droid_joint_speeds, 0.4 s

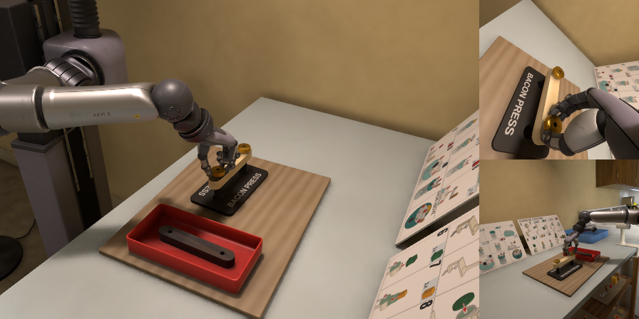R joints 149 73 38 102 -57 -61 -32, 471 -257 93, -1 -2 -100, 64 77 -3, 22, tips 12 23 104, 20 57 105, 5 59 105, -8 34 51. Torso joints 666. Base. Camera 682 -907 559, -20 81 -54, 97 26 3

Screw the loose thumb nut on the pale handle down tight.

[-0.10, -0.15, 0.20, 0.53, -1.42, -0.47, 2.90, 0.91, 0.000, 0.000, 0.000, 0.000, 0.000, 0.000, -0.001, -0.002, -0.001, 0.000, 0.001, -0.006, -0.002, 0.000, 0.000, 0.000]
